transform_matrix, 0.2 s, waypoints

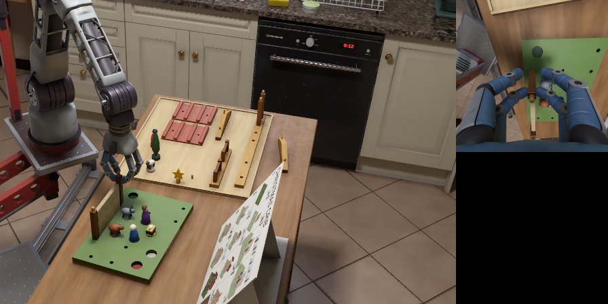R 328 -447 123, -1 0 -100, 62 -78 -1, 26, tips 18 -21 147, 18 21 146, -18 13 145, -18 -14 145. Base. Camera -266 -1791 1253, 47 66 -58, 83 -55 5
matrix: 0.784 0.621 -0.009 0.328 0.621 -0.784 0.001 -0.447 -0.007 -0.006 -1.000 0.123; gripper: 0.026; thumb: 0.018 -0.021 0.147; index: 0.018 0.021 0.146; middle: -0.018 0.013 0.145; ring: -0.018 -0.014 0.145
base: 0.000 0.000 0.000

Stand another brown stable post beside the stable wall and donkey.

matrix: 0.781 0.625 0.000 0.328 0.625 -0.781 -0.005 -0.447 -0.003 0.004 -1.000 0.117; gripper: 0.027; middle: -0.018 0.002 0.140; ring: -0.018 -0.002 0.140
base: 0.000 0.000 0.001
